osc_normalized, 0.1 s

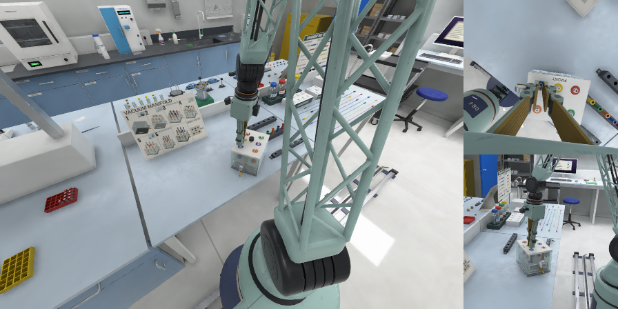R 508 -179 197, 4 3 -100, 56 -83 -1, 11. Base. Head -33 48. Camera 47 168 726, 57 -36 -74, -54 -84 0

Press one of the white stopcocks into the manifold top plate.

[0.000, 0.000, 0.000, 0.000, 0.000, 0.000, 1.00, 0.000, 0.000, 0.000, 0.000, 0.000]
